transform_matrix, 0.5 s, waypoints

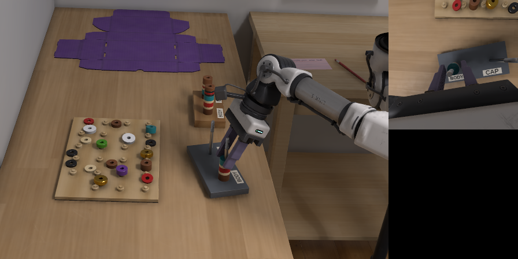R 599 162 74, 38 17 -91, 42 -91 0, 35. Base. Camera 570 1344 866, 7 -85 -52, -99 -12 6
matrix: 0.824 0.420 0.380 0.599 0.383 -0.908 0.173 0.162 0.418 0.003 -0.909 0.074; gripper: 0.035
base: 0.000 0.000 0.000

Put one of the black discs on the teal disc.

matrix: 0.824 0.420 0.380 0.599 0.384 -0.908 0.171 0.163 0.417 0.005 -0.909 0.108
